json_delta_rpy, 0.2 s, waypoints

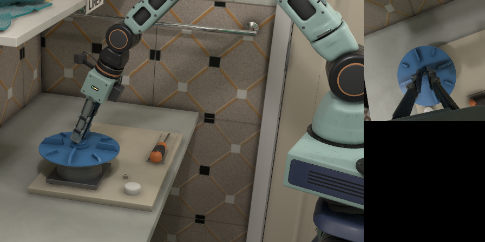R 624 163 137, 37 9 -92, 22 -97 0, 17. Base. Camera -207 1276 752, 41 -83 -38, -88 -47 7

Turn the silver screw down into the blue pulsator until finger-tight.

{"arm": {"position": {"x": 0.6, "y": 1.8, "z": 0.0}, "rotation": {"roll": 0.0, "pitch": 0.5, "yaw": 23.8}}, "base": {"forward": -0.5, "left": -0.1, "turn_left": 0.0}}
